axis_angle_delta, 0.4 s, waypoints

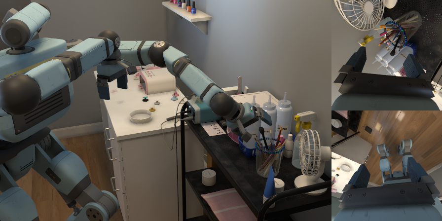R 429 58 339, 0 0 -100, 0 -100 0, 94. L 886 234 214, 48 60 -64, -77 -6 -64, 94. Camera 1199 -919 840, -45 78 -43, 87 48 -4

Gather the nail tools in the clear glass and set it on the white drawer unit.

right position: 0.0 0.0 0.0
left position: -1.5 -1.0 -3.1; rotation: 0.89 0.15 -0.43 26.1
